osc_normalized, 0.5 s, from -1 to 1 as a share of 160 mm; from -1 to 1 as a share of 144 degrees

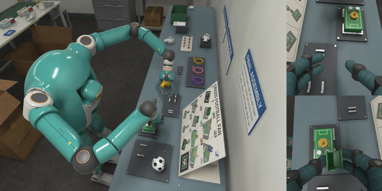R 491 -50 129, 0 43 -90, 100 0 0, 20, tips 0 -18 145, 12 19 147, -12 20 146. L 518 168 107, 1 -58 -82, -100 -1 0, 37, tips 0 28 145, 12 -26 147, -12 -27 147. Base. Camera 618 -634 936, -20 67 -72, 97 23 -6

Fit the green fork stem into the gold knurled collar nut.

[-0.185, 0.250, -0.109, 0.000, 0.000, 0.000, 0.91, 0.000, 0.000, 0.000, 0.000, 0.000, 0.000, 0.000, 0.000, 0.000, 0.000, 0.000, 0.000, 0.000, 0.000, 0.000, 0.41, 0.000, 0.000, 0.000, 0.000, 0.000, 0.000, 0.000, 0.000, 0.000, 0.000, 0.000, 0.000]
